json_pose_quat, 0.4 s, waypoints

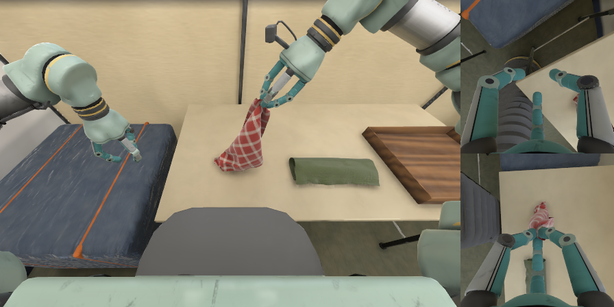R 468 -96 305, 0 51 -86, 84 -46 -27, 2, tips 0 -8 147, 8 5 147, -8 5 147. L 402 310 166, 0 0 -100, 100 0 0, 47, tips 0 31 146, 27 -16 146, -28 -16 146. Base. Head 0 50. Camera 103 1 528, 64 0 -77, 0 -100 0
{"right": {"position": [0.468, -0.096, 0.305], "rotation": [0.232, -0.845, -0.464, -0.127], "gripper": 0.002, "thumb": [0.000, -0.008, 0.147], "index": [0.008, 0.005, 0.147], "middle": [-0.008, 0.005, 0.147]}, "left": {"position": [0.402, 0.310, 0.166], "rotation": [0.001, 0.706, 0.708, 0.000], "gripper": 0.047, "thumb": [0.000, 0.031, 0.146], "index": [0.027, -0.016, 0.146], "middle": [-0.028, -0.016, 0.146]}, "base": [0.000, 0.000, 0.000], "head": [-0.001, 0.871]}

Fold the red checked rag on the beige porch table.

{"right": {"position": [0.468, -0.129, 0.278], "rotation": [0.209, -0.792, -0.554, -0.150], "gripper": 0.000, "thumb": [0.000, 0.004, 0.140], "index": [-0.008, -0.004, 0.137], "middle": [0.008, -0.005, 0.137]}, "left": {"position": [0.402, 0.309, 0.167], "rotation": [0.000, 0.706, 0.708, -0.001], "gripper": 0.048, "middle": [-0.027, -0.016, 0.146]}, "head": [-0.010, 0.868]}
